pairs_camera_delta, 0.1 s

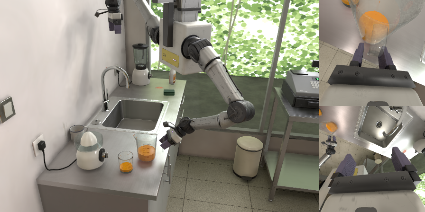R -269 -463 1658, -1 90 43, -45 -39 80, 94. L 22 212 1530, -77 61 20, -12 -44 89, 39. Base. Camera 1849, 1 -90 -43

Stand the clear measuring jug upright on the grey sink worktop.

R: position x=+0 y=+0 z=+0 | L: position x=+21 y=-17 z=-6 rotation rx=+0.0 ry=+0.0 rz=+0.1 grip=+40 | base forward=+0 left=+0 turn_left=+0.0
